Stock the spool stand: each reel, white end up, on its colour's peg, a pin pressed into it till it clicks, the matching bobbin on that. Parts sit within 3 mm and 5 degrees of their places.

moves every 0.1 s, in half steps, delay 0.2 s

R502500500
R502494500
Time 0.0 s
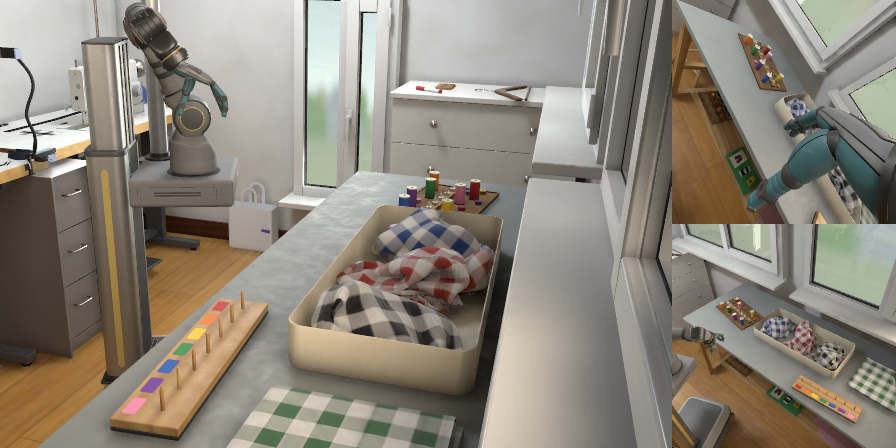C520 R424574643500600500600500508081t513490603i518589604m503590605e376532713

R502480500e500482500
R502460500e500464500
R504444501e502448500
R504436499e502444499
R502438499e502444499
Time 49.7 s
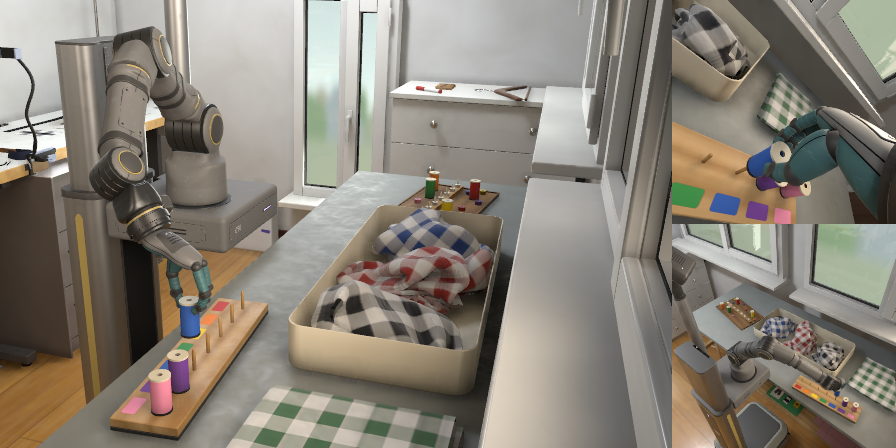C520 R447618480504600498585495448022t513521605i520555606m505556605e414535560

hold
hold
hold
hold
R504500501
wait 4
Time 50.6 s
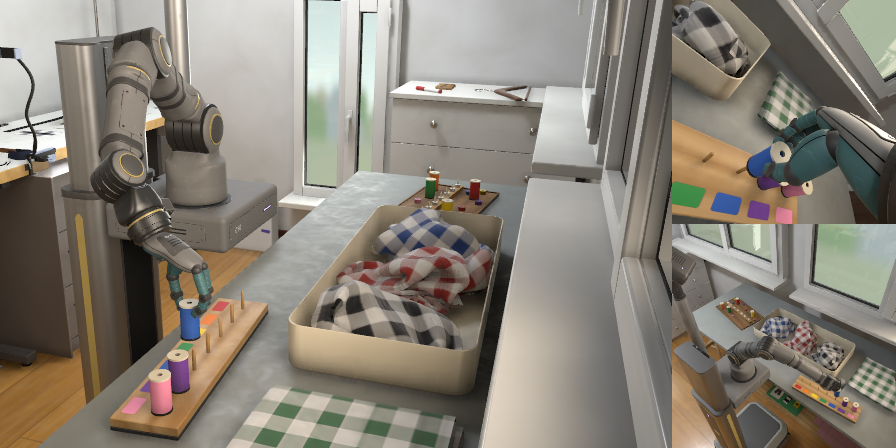C520 R448618480504600498585495448022t513521605i520555606m505556605e415535560

R504516501
R506530500500500498500
R506540500
R504540499
R504544501
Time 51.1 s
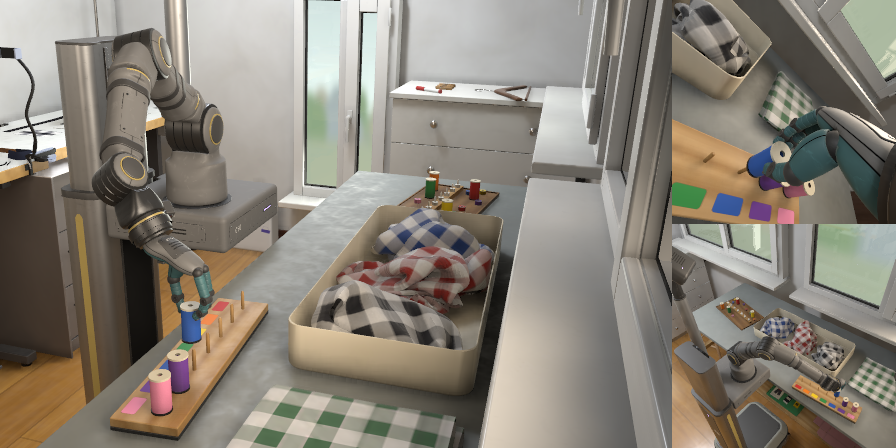C520 R448621480505600498585495448022t513521605i520555606m505556605e414537559

R502548500
R502548500
R500538500
R500524500
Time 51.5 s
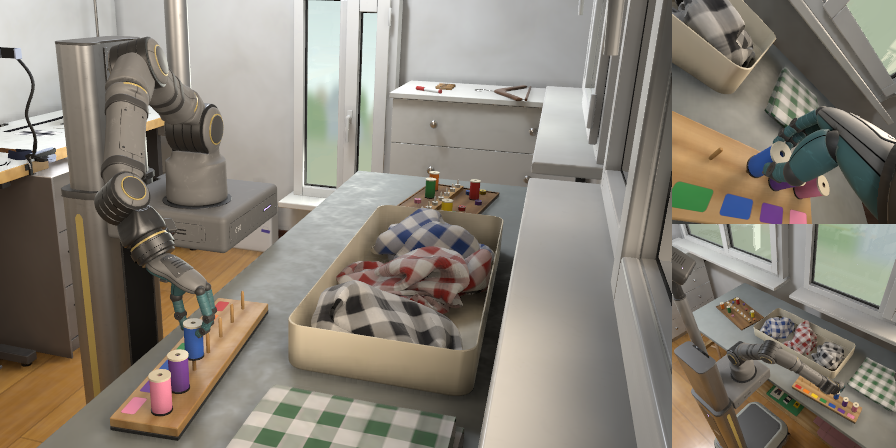C520 R449628480505600498585495448022t513521605i520555606m505556605e413541557

hold
hold
R502500500
hold
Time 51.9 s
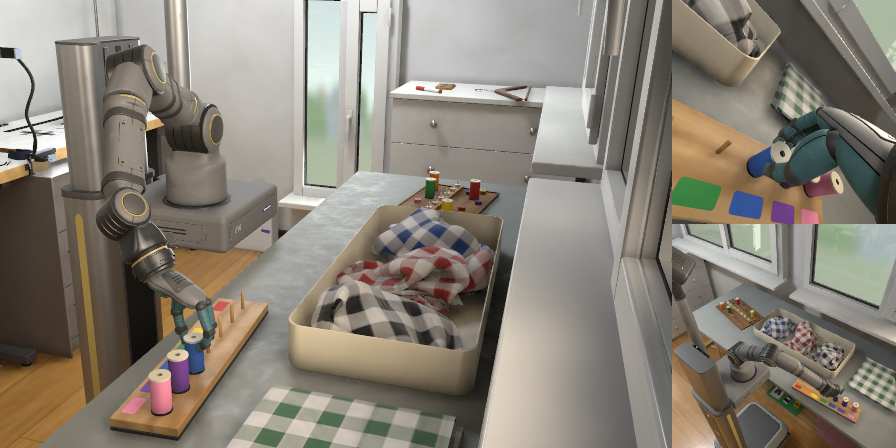C520 R448632480505600498585495448022t513521605i520555606m505556605e413543556

hold
R502502500t500509498i499495499m500495499
Rt500501500i500500501m500499500
Rt500499500i500501500m500501500
Rt500499500i500502500m500502500
Rt500498499i500502499m500502499
Rt500498500i500503500m500503500
Rt500492500i500509500m500508500
R500496500t500491500i500511500m500511500
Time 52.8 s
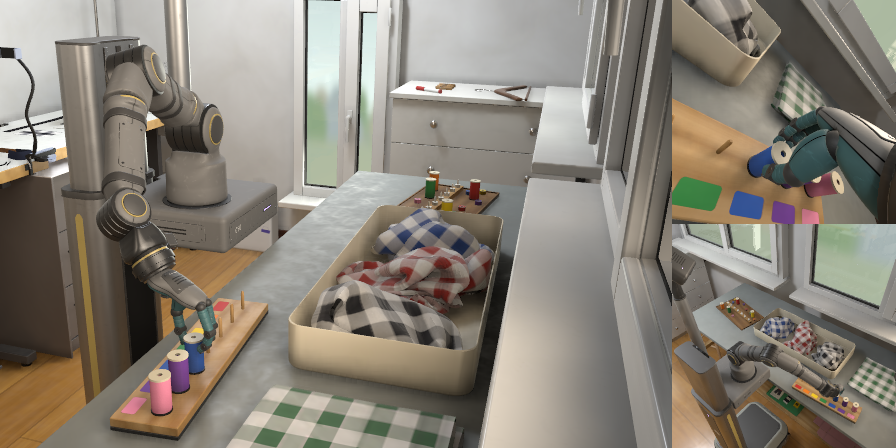C520 R448632480505600498585495448027t513518605i520557606m505558605e412543556

R500474500t500493500
R504448501
R514414512500496500500m500501500
R531396526500492500500
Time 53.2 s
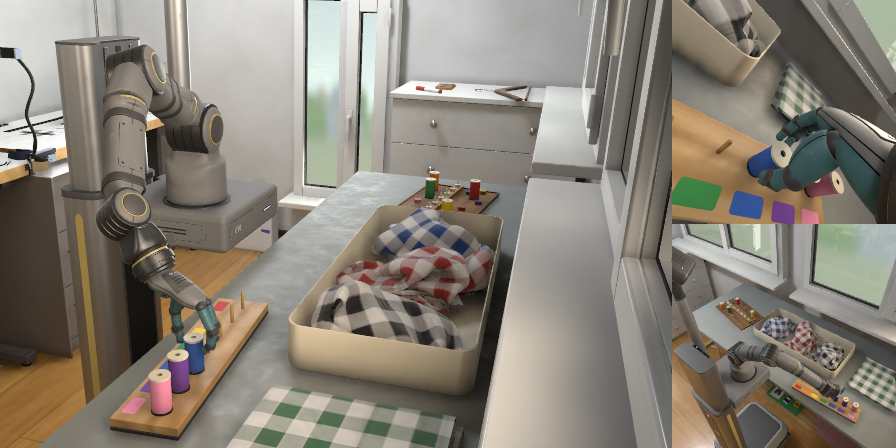C520 R448631480505600498585495448046t513510605i520568606m505569605e413541557

R554396548500490500500
R576412568500490500500
R594438585500490500500
R604460594500488500500
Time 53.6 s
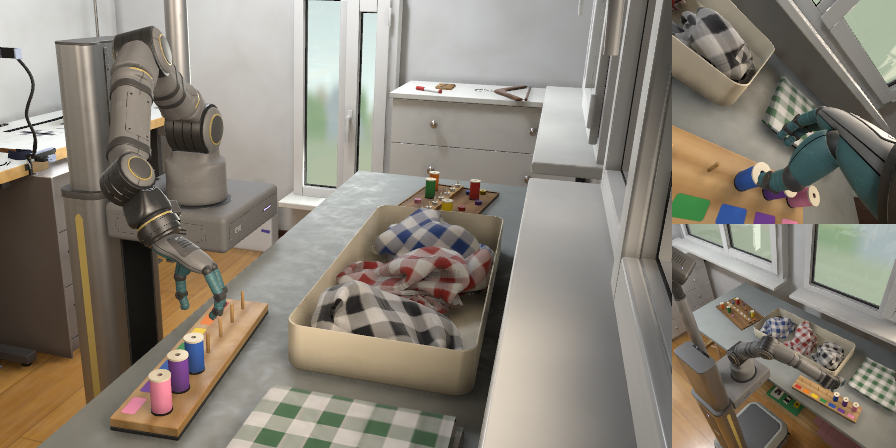C520 R453615484505600498587494451047t513509605i520569606m505569605e416531564

R608480597500488500500
R610490597500488500500
R609496599500488500500
R606498603500488500500
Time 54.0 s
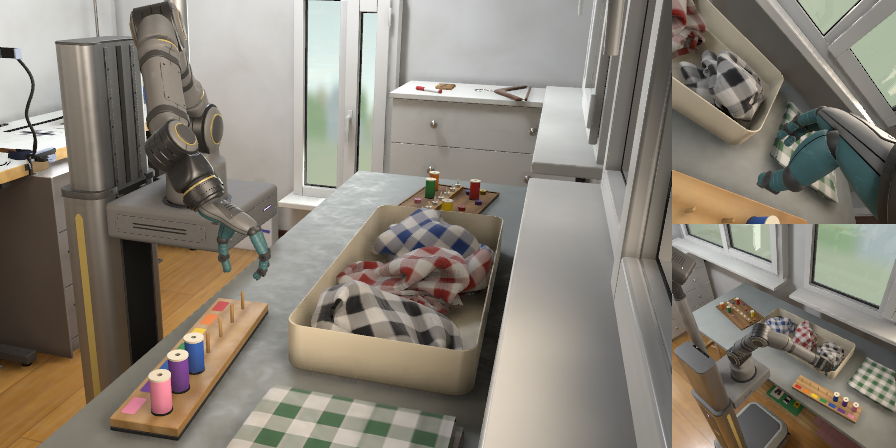C520 R470608499505600498590494457047t513509605i520569606m505569605e422522574

R604500604500490500500
R601500606502490500500
R601500608502490500500
R598500609500488500500
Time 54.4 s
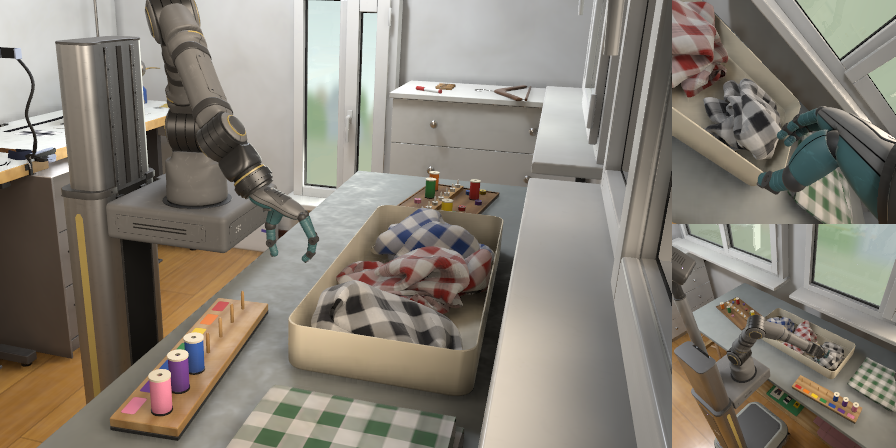C520 R487608516505600498592494462047t513509605i520569606m505569605e427518580

R596500613500488500500
R591500613500488500500
R588500617500488500500
R588500619500488500500
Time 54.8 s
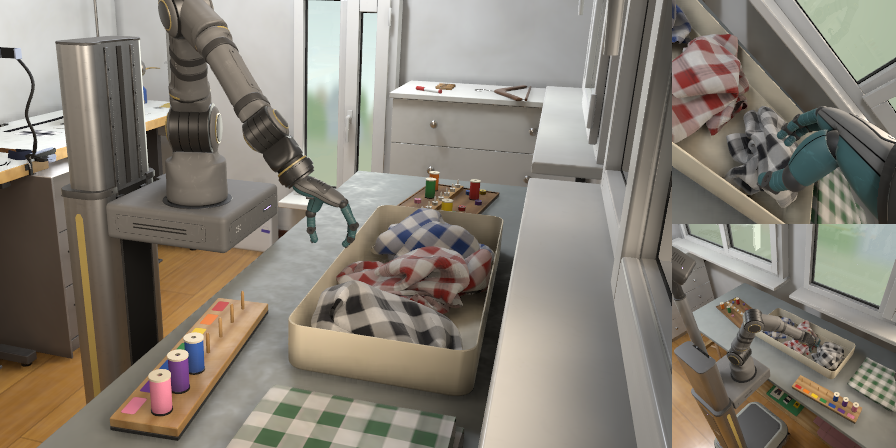C520 R503608534505600498595495468047t513509605i520569606m505569605e432516586

R583500620500490500500
R581500621500490500500
R576500624500490500500
R574500626500488498500
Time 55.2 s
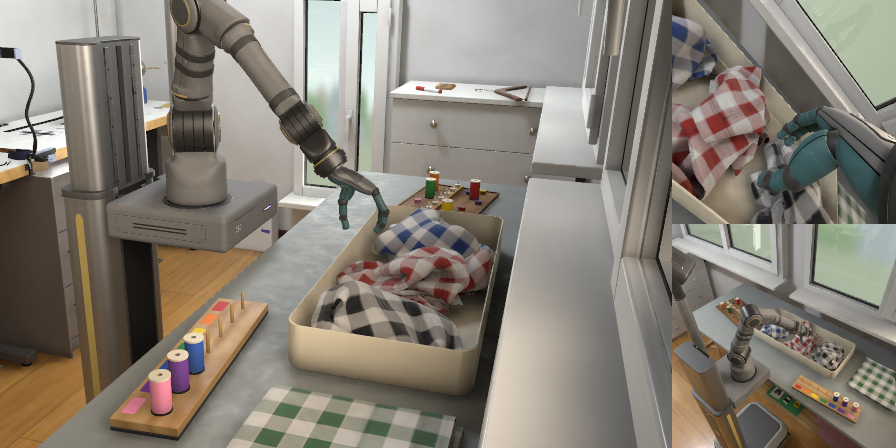C520 R517608554505600498597495474047t513509605i520569606m505569605e437515592

R566498617500490498500
R555498602500490498500
R536498569
R519498538500496500500
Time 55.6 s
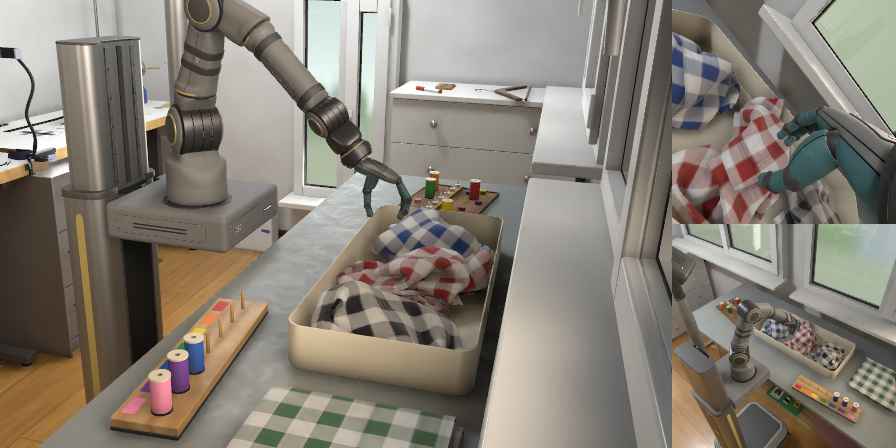C520 R528608574505600499598494480047t513509605i520569606m505569605e442514598

hold
hold
hold
hold
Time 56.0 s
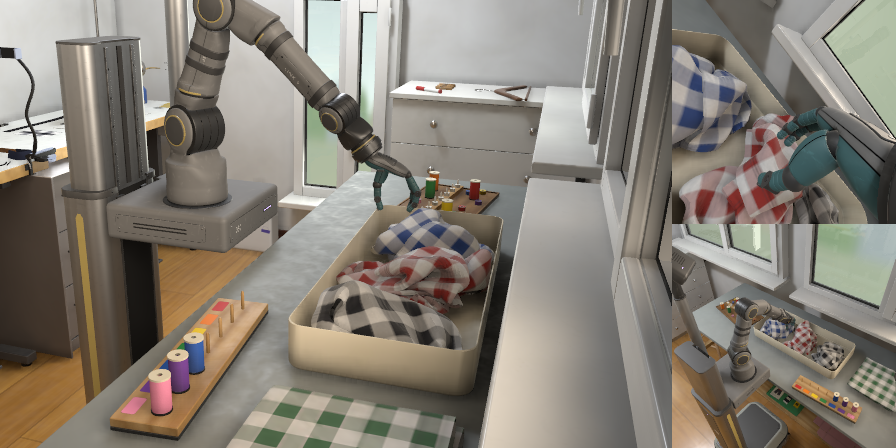C520 R532608581506600499598494482047t513509605i520569606m505569605e444514600

hold
R499500498
R499502498
hold
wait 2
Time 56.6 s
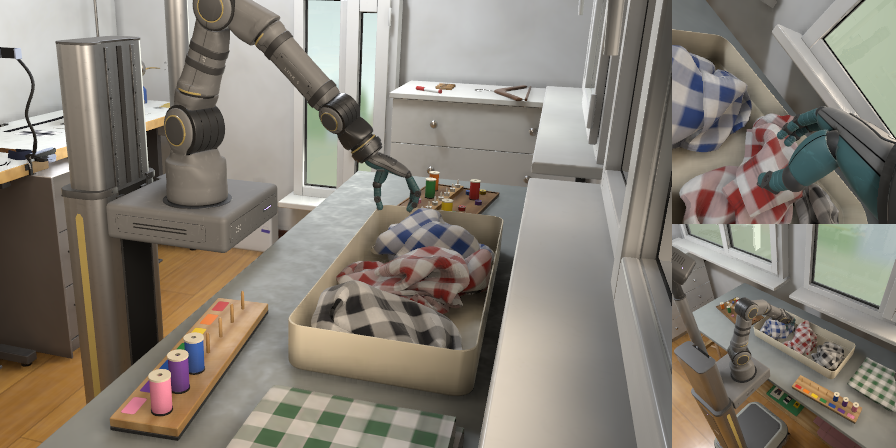C520 R531608580506600499598494482047t513509605i520569606m505569605e444514600

B500501500
B500509500
B500523500
B500540500
B500552501
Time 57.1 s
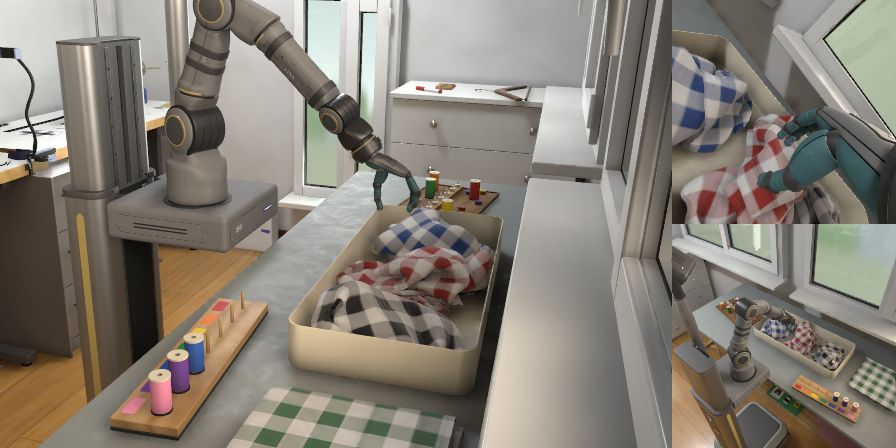C520 R532608583506600499598494482047t513509605i520569606m505569605e445514603

B500558501
R500500500 B500557501
B501550500
B501537500
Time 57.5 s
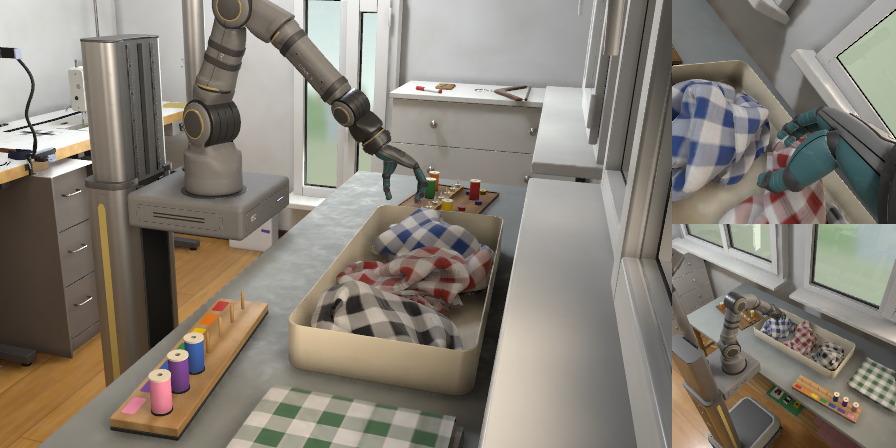C520 R539608605505600499598494482047t513509605i520569606m505569605e452514624

B500520500
hold
hold
hold
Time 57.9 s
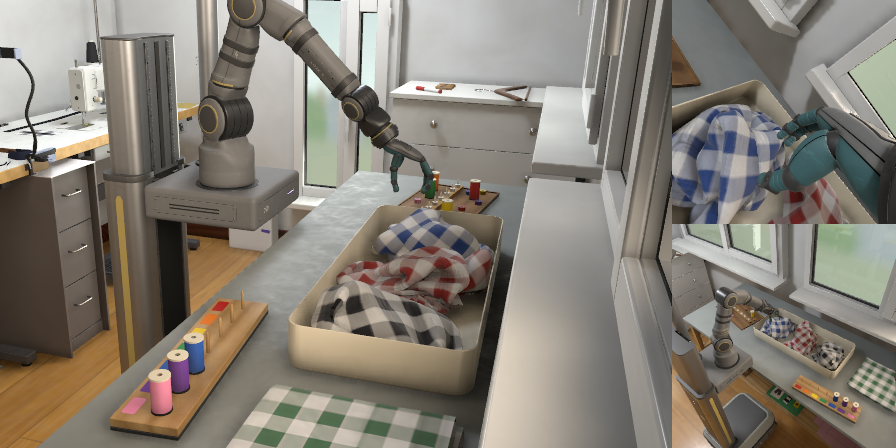C520 R542608615505600499598494482047t513509605i520569606m505569605e455514633

hold
hold
hold
R501500502
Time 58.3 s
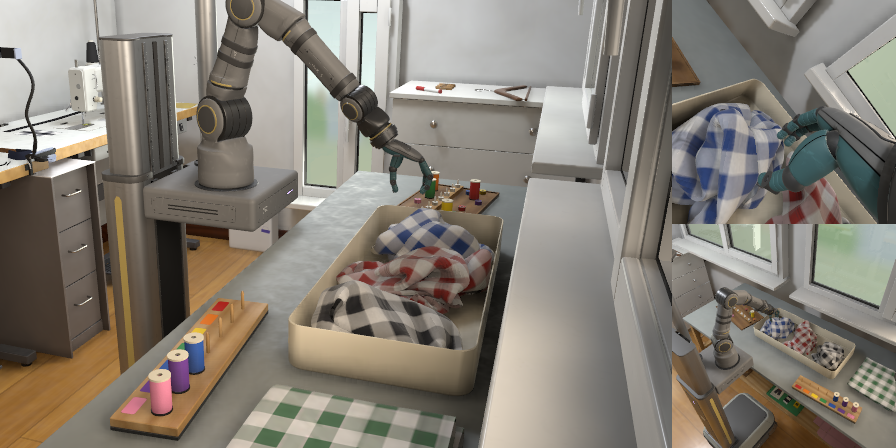C520 R542608614505600499598494482047t513509605i520569606m505569605e455514633

R510500527502498507500
R517500556502494515500
R527498589504492524500
R533498614503490528500
R536498627503490530500
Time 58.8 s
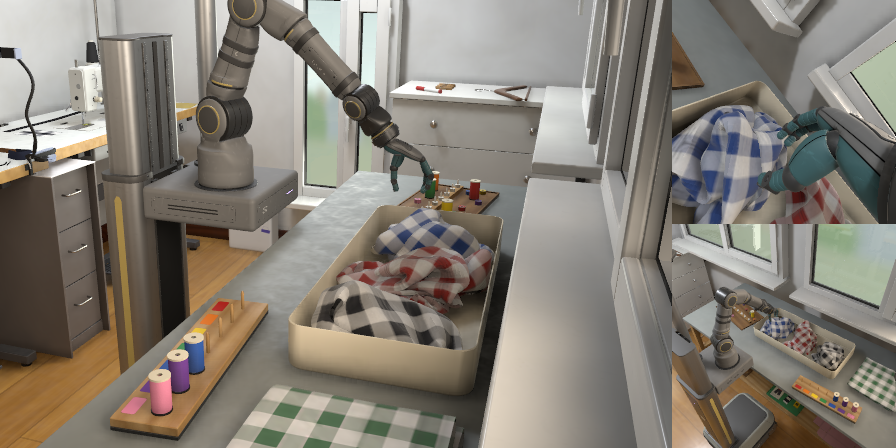C520 R544609620501600500599499484047t513509605i520569606m505569605e457515637

R538498635503490530500
R538500637503490530500
R539500640502488525500
R537500639501488521500
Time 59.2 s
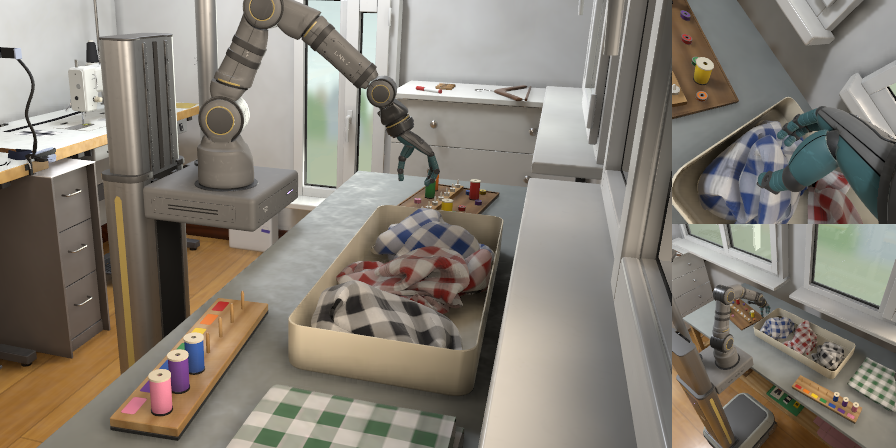C520 R549608640484599501598516490047t513509605i520569606m505569605e465517645

R537500639502488517500
R535500639501488513500
R535500639502488507500
R535498639502488500500
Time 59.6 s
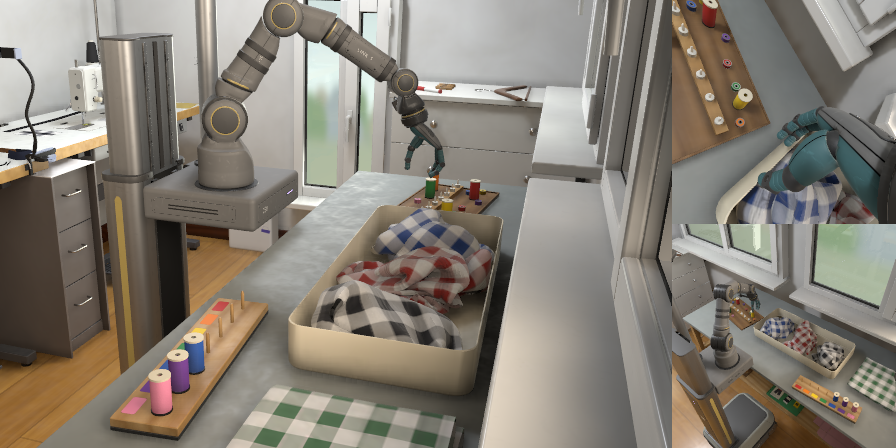C520 R555608663472596500596528496047t513509605i520569606m505569605e473523652

R533498638501488496500
R533498638502488492500
R533498638501488488500
R532502636502490482500
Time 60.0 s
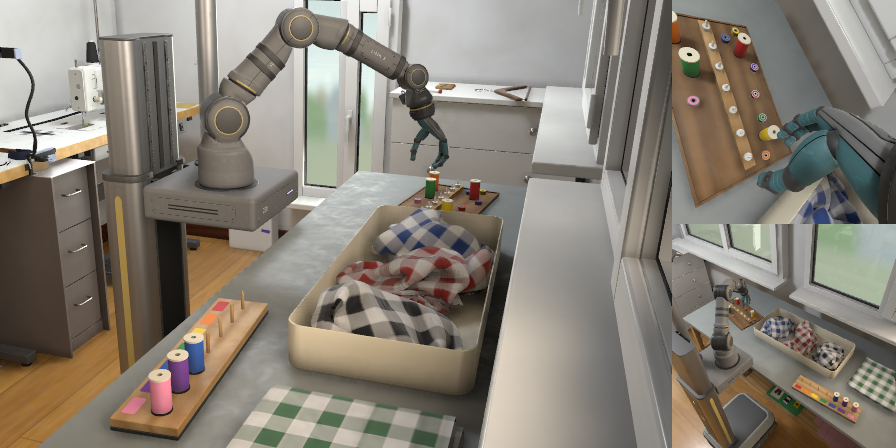C520 R560608686471596499596529503047t513509605i520569606m505569605e480530661

R532508636503490478500
R529520633504488474500
R529534631505488470500
R525558615504488468500
